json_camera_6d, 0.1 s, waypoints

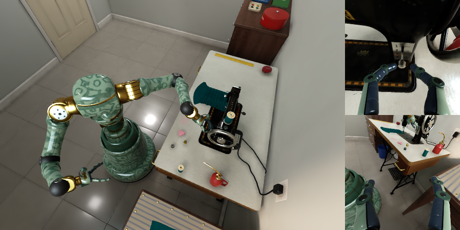R -304 252 771, 80 -18 57, 57 50 -65, 83, tips 0 -50 96, 0 49 97. L 195 71 893, 72 60 34, -40 76 -51, 20, tips 0 17 96, 0 -14 95. Camera 1650, 2 -55 -83
{"right": {"position": [-0.304, 0.252, 0.771], "rotation": [0.167, -0.846, -0.507, 0.573, 0.501, -0.648], "gripper": 0.083, "thumb": [0.000, -0.050, 0.096], "index": [0.000, 0.049, 0.097]}, "left": {"position": [0.195, 0.071, 0.893], "rotation": [0.565, -0.233, -0.792, -0.397, 0.764, -0.508], "gripper": 0.020, "thumb": [0.000, 0.017, 0.096], "index": [0.000, -0.014, 0.095]}}

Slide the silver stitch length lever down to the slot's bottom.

{"right": {"position": [-0.304, 0.252, 0.771], "rotation": [0.166, -0.846, -0.506, 0.572, 0.501, -0.649], "gripper": 0.083, "thumb": [0.000, -0.049, 0.096], "index": [0.000, 0.049, 0.097]}, "left": {"position": [0.199, 0.077, 0.897], "rotation": [0.567, -0.239, -0.788, -0.397, 0.759, -0.516], "gripper": 0.010, "thumb": [0.000, 0.011, 0.096], "index": [0.000, -0.010, 0.097]}}
